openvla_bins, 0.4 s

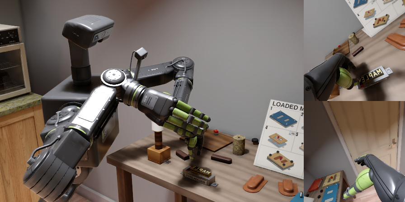R 106 38 1002, 85 40 36, 32 16 -93, 96, tips 15 -12 123, 21 106 124, 4 106 125, -13 107 122, -28 104 102. L 170 210 1563, 6 94 35, -61 31 -73, 16, tips 15 -26 124, 15 -69 126, 6 -44 71, -10 -40 63, -21 -39 58. Base. Camera 810, -4 -94 -33

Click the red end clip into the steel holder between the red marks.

128 128 128 128 128 128 255 128 128 128 128 128 128 128 128 128 128 128 128 128 128 128 159 96 156 120 87 93 42 128 128 128 128 128 128 128 128 130 128 128 130 128 128 128 128 128 128
